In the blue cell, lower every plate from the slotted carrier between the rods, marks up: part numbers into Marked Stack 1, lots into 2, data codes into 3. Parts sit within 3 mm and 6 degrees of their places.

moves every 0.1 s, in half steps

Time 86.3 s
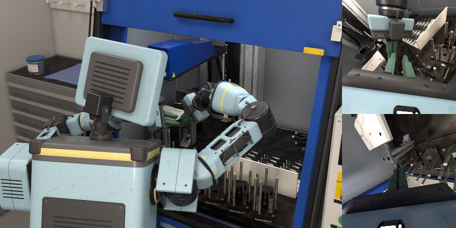C524 R494713695445574538553566447003e558670605 L493705682573540555518566427019e382707668

L512512523521456460500
L507508516518464468500
L505504511513474476481
L501502506508486488500
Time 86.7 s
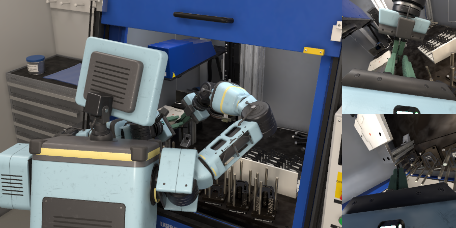C524 R495713695445574538553566447003e558670605 L496707685563515576551566445019e390719665

hold
hold
R500498500500500500520 L502502499500500500500
hold
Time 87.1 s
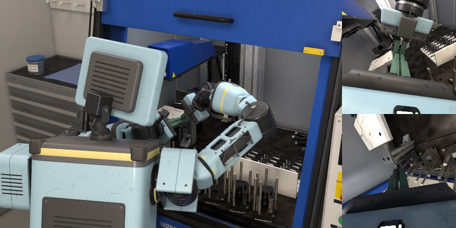C524 R494713695445574538553567447012e559670605 L495707686561513578553566447002e390720665

hold
hold
hold
R508490494
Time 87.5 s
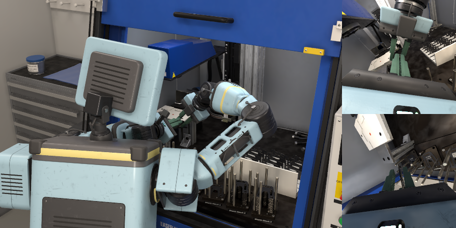C524 R495713695445574538553566447023e559670605 L496707686561513578553566447002e390720665

R522480490498502501500
R549478496495510498500 L500500496502502505500
R577486505488522497500e510500482 L499504494503504512500
R602502518480536496500 L498510490508508523500e490472507
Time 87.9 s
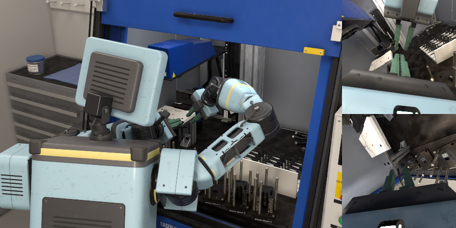C524 R507709695450577539547562437023e560669601 L495708685562515577548570447002e390719665

R618522528475546494500 L495516485511512534500
R627530528474550492500 L495518480513514543500
R630538521472552491500 L493524479513514544500
R632538511472554491500 L495522478514516546500
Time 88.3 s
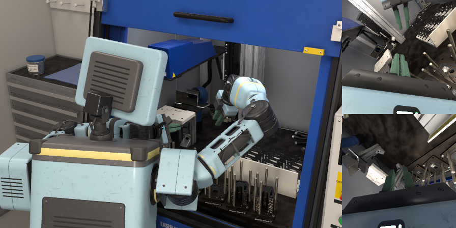C524 R535716701469587537522545413023e559668602 L494712681563527572518586452002e388710667

R630540501472556491500 L493522479514516546500
R624542488472556491500 L493522479514516546500e503448501
R620542479470554492500 L493520479514516546500e504448498
R613542469470554492500 L493520479514516546500e509452496
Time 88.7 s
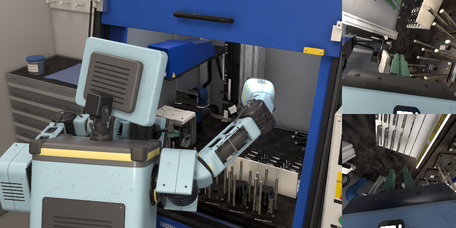C524 R561725698487596526486524404023e557669606 L492716676560541569482591462002e388700667

R606542463472554491500 L491520480513514544500e508452494
R599550451472554491500 L492524482513514543500e515466493
R588544447474552490500 L493520484512512536500e512468492
R572552446474548492500 L495524489507508525500e511484495
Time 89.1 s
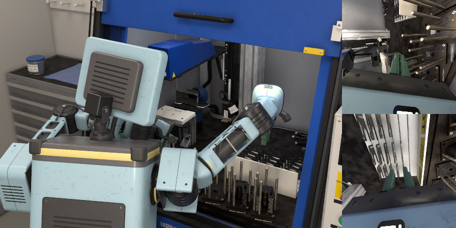C524 R582735687500600508450507414023e556673610 L491721672553552567453584473002e390692666

R555548456480540494500 L498516495504506514500
R533544470485524496500 L499514498501502506500
R516526486494510496500
R504514494
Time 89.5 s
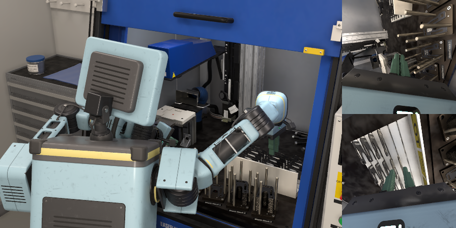C524 R588743682503600499437501422023e557676612 L491723672552553567449582474002e391691665

R501506497500502500500
R500500500
hold
R500500500500498500500 L498502501
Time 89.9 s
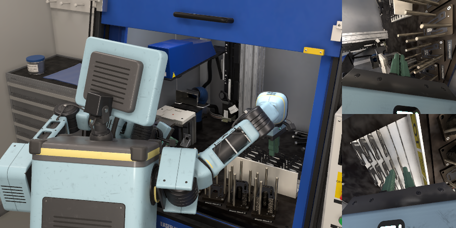C524 R588743682503600499437501423023e557677611 L491723672552553567449582474002e391691665

R500508500500494500500 L499512498
R500518500498490501500 L499526498
R500534500498486501500 L500548500
R498546501498484501500 L501566502502500499500
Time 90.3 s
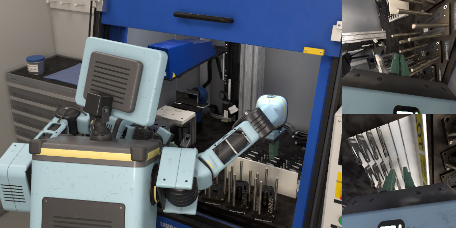C524 R588749681503600498443500418023e557678612 L490731672552553567449582474002e391695666

R500554500500488500500 L503582501503496492500
R502554499500494500500 L503588503503492481500
R501552497 L504588505502486466500e501586497
R500546500 L503584507502482455500e502598490
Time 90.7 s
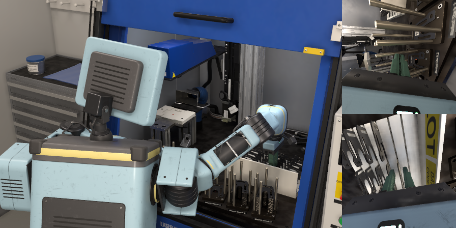C524 R588760681503600498447500415023e558683613 L491750673555542572467590472002e392710666

R500534500 L505572506503482457500e502594486
R502522499 L502556505502484466500e505576482
R500510500 L503534503501490478500
R500504500500500500478 L503518501500496489514
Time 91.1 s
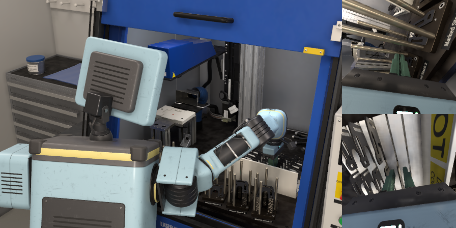C524 R588764681503600498447500415023e558686614 L492760674555529578491595471003e393726662

L503506501
L501502502500500500500
hold
R500498500 L500500500
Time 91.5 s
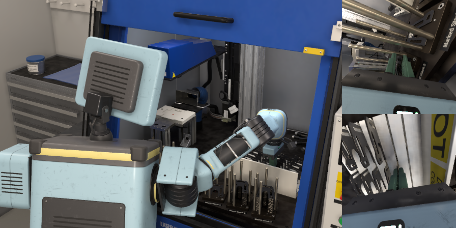C524 R588764681503600498447500415003e558686614 L492761674556529578491595471016e393727662

R500488500 L504500494
R500470500 L507498486
R500436500 L511498475
R498406501e499464483 L513494470
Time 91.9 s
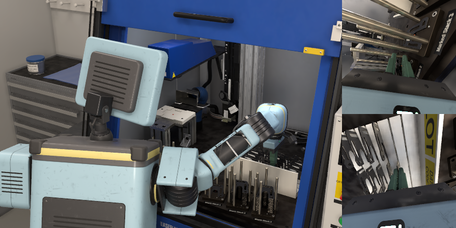C524 R588755681503600498447500415002e558683613 L494761670556529578491595471016e395728661

R491390504503496501500 L507476473
R481392511504490505500 L502454479500500500503
R453408532511476510500 L499420487e505456511
R426430549518464516500 L498394495500500500504e502440514
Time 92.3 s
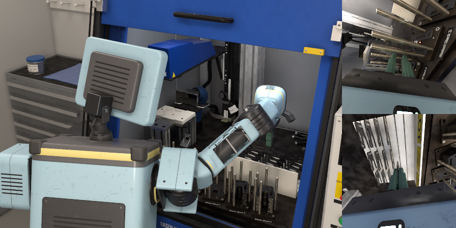C524 R581733686498600504458503409002e556674611 L494747666556529578491595471016e397724662

R405448556522454521500 L497380499497500499500e499436513
R394460557525448522500 L499384503493502499500e494440511
R384468550527448521500 L498400510483506497500e480452513
R379470543528448523500 L496416520473510494500e465466514
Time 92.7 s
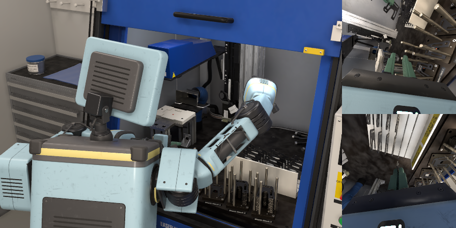C524 R557725697478596518493517402002e555672611 L494725668558535573492592462020e395711665

R375474534528446523500 L493430527463512490500e456480513
R371476525528446523500 L493436529456514489500
R372478514526446523500 L493444529453516488500
R373476505526446523500 L493444527453516488500
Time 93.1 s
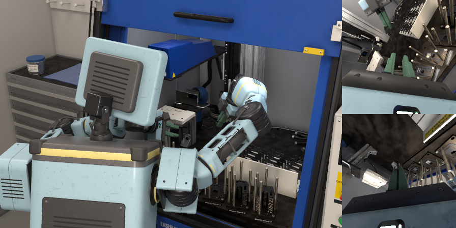C524 R530719702455586523527538411002e555673611 L492711674568551552493576435020e386708667

R372480494526448523500 L494450525458514490500
R374480484526448523500 L496456520467514491500
R381482475526448523500 L497472512480508494500
R393484471522452521500 L498488505490504498500
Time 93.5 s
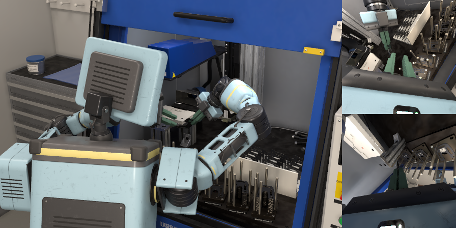C524 R503715698434573517549559436002e556676612 L491703678574557535491561421020e382707668

R423488475516466515500 L500496500
R452492482511478510500
R478496490
hold
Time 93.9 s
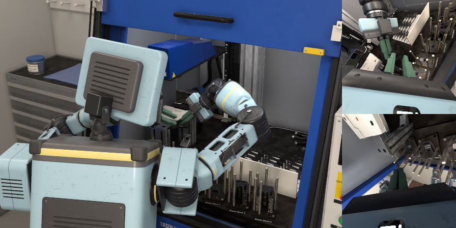C524 R494713695427568512553566447002e556678613 L491703678575557534490560421020e382707668

hold
hold
L504502505503494492500
L509504509505486482500
L511508515513476470500
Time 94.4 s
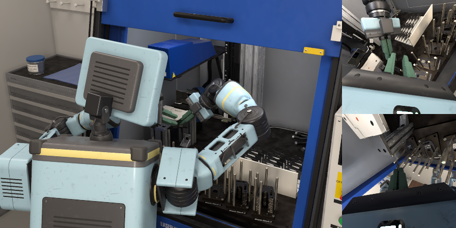C524 R494713695427568512553566447002e556678613 L492704679576552539498562422020e382709668

L513510520519470459500e501558493
L513510520523468454500e506566489
L511508519523468454500e516576482
L509506516522472457500e522580477
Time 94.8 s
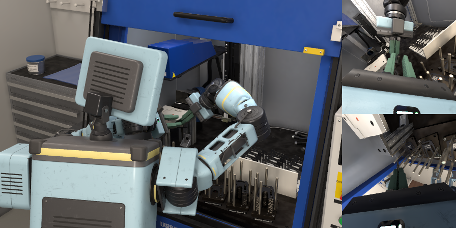C524 R494713695428568512553566447002e556677613 L495706683576519562536568436020e383723665

L507506515519476465480
L504504509512486479500
L500502504505494491500
hold
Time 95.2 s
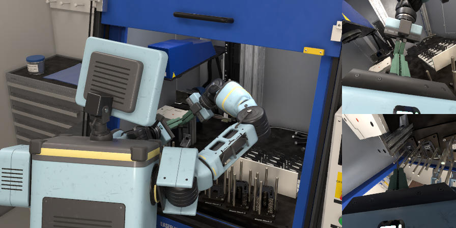C524 R495713695428568512553566447002e556677613 L496706685570500572554566447002e387733662

R497498499499498503520 L500502500500500500500
hold
hold
L501498502
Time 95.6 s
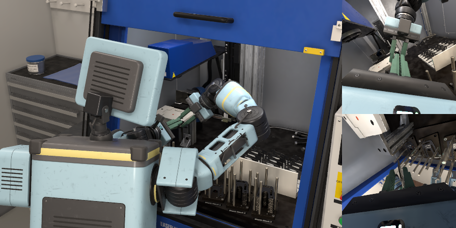C524 R494713695427567512553567448022e556678613 L496707685570500572554566447002e387733662

hold
R511494500
R523484498499502498500
R543480503495512498500 L502500495502502504500
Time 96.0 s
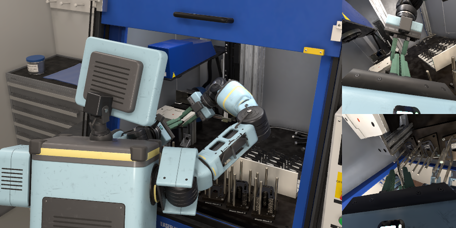C524 R497712695427568512553566447022e556677613 L496707685570500572554566447002e387733662

R563484509488522497500e508498490 L505504491504502509500
R580500521480534494500 L511510482507506521500
R587518529474546492500 L522516470510512533500
R590530530472552491500 L526518464512514541500
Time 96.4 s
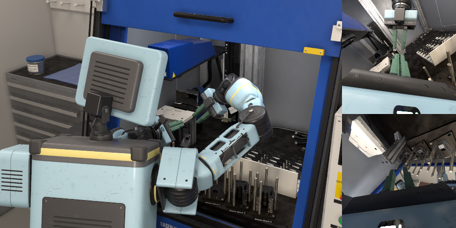C524 R513711699434573519540556427022e557676611 L498708681573507568541575448002e388728663

R594532524471554489500 L526520460513516544500
R595536516471554489500 L528522459514516546500e520434511
R596538509471554489500 L527522457514516546500
R597540500469554490500 L525522458514516546500
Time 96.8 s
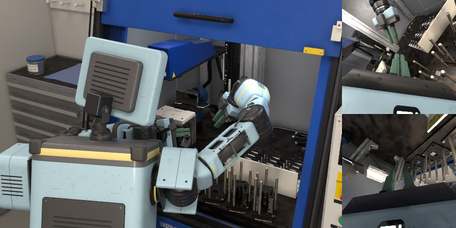C524 R533719702449582525509535407022e556675611 L504713672575525561507589454002e392715665

R596540494469554490500 L526522460514518546500
R594544489471554489500 L524522461512516547500
R592546480471554489500 L523522459512516547500
R590548471471554489500 L522522462513516544500
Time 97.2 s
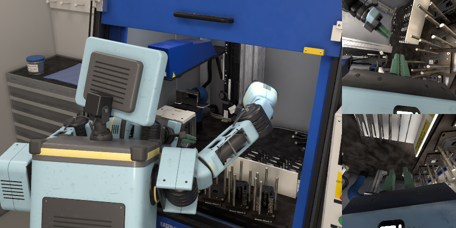C524 R554729700465591523472513405022e556675612 L509718664570545556471589465002e401703663

R586550466471554489500 L520522467513514538500
R573554467474546492500 L513522476510510526500
R557556470479538492500 L507518486505506515500
R535544480487524495500 L502512495501502508500
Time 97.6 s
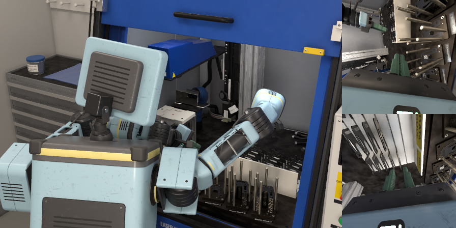C524 R570740693478596515441499419022e557678612 L512723658563556554450582474002e407698660

R515528489495512498500
R505514496497504499500 L500502500
hold
hold
